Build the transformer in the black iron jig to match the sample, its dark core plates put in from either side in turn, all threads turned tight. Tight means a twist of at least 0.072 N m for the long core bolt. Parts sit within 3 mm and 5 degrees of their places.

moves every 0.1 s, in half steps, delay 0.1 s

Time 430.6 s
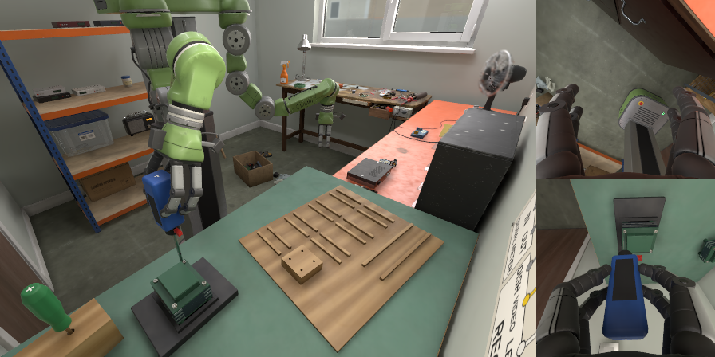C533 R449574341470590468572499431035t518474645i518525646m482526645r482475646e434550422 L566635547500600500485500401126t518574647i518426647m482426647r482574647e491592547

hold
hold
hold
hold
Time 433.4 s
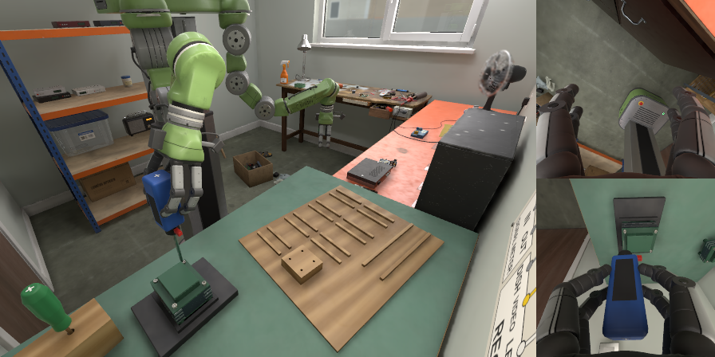C533 R449574341470590468572499431035t518474645i518525646m482526645r482475646e434550422 L566635547500600500485500401126t518574647i518426647m482426647r482574647e491592547

R496522500
hold
hold
hold
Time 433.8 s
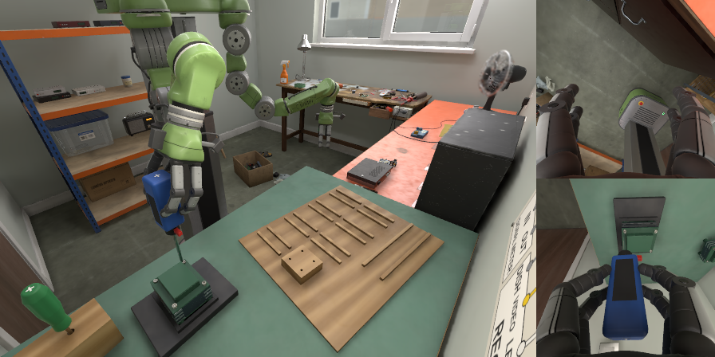C533 R449574341470590468572499431035t518474645i518525646m482526645r482475646e434550422 L566635547500600500485500401126t518574647i518426647m482426647r482574647e491592547

hold
hold
hold
hold
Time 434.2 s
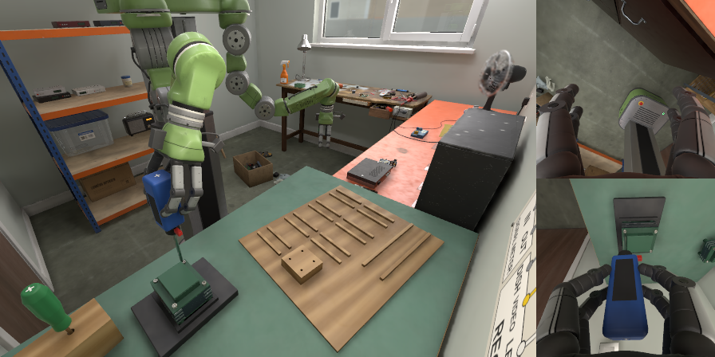C533 R449574341470590467572499431035t518474645i518525646m482526645r482475646e434550422 L566635547500600500485500401126t518574647i518426647m482426647r482574647e491592547

hold
hold
hold
hold
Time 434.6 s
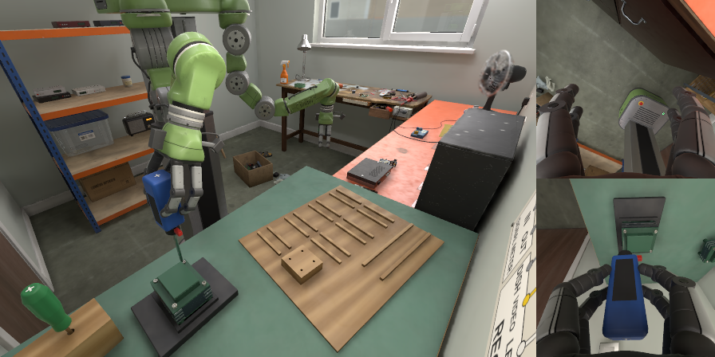C533 R449574341470590467572499431035t518474645i518525646m482526645r482475646e434550422 L566635547500600500485500401126t518574647i518426647m482426647r482574647e491592547

hold
hold
hold
hold
